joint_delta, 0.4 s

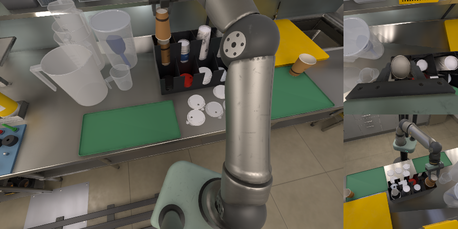R joints -23 40 35 51 -31 65 19, 617 448 360, 42 27 -87, 54 -84 0, 53. Torso joints 498. Base. Head 20 60. Camera -5 173 673, 47 17 -87, 35 -94 0

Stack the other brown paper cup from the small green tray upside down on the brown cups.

R531501516594477420536498 B500500500
